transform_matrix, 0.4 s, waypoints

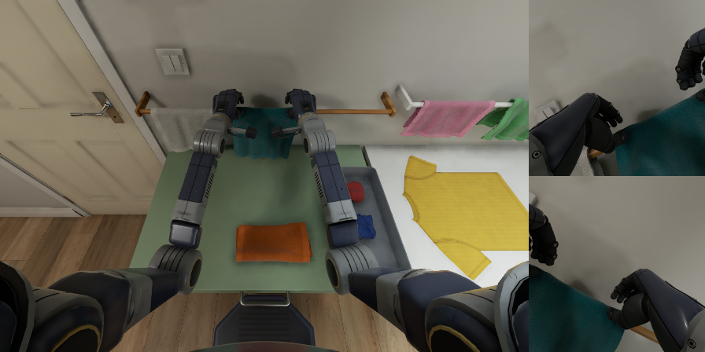R 710 -83 1098, 71 21 -67, 69 0 73, 16, tips 16 31 124, 21 62 125, 4 62 126, -12 63 122, -28 65 109. L 710 81 1097, 71 -21 -67, -69 -1 -73, 16, tips 16 -31 124, 21 -62 125, 4 -62 125, -12 -63 121, -27 -65 109. Base. Head 0 55. Camera 102 0 1559, 57 0 -82, 0 -100 0
right matrix: -0.147 0.688 0.711 0.710 0.979 -0.003 0.206 -0.083 0.144 0.726 -0.673 1.098; gripper: 0.016; thumb: 0.016 0.031 0.124; index: 0.021 0.062 0.125; middle: 0.004 0.062 0.126; ring: -0.012 0.063 0.122; little: -0.028 0.065 0.109
left matrix: -0.151 -0.686 0.712 0.710 -0.977 -0.008 -0.214 0.081 0.152 -0.728 -0.669 1.097; gripper: 0.016; thumb: 0.016 -0.031 0.124; index: 0.021 -0.062 0.125; middle: 0.004 -0.062 0.125; ring: -0.012 -0.063 0.121; little: -0.027 -0.065 0.109
base: 0.000 0.000 0.000
head: 0.000 0.961

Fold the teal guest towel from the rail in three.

right matrix: -0.146 0.695 0.704 0.710 0.979 -0.001 0.204 -0.083 0.142 0.719 -0.680 1.090; gripper: 0.020; thumb: 0.015 0.029 0.125; little: -0.028 0.064 0.109
left matrix: -0.149 -0.695 0.704 0.710 -0.977 -0.005 -0.212 0.081 0.151 -0.719 -0.678 1.089; gripper: 0.020; thumb: 0.015 -0.029 0.125; middle: 0.004 -0.062 0.126; little: -0.028 -0.065 0.109
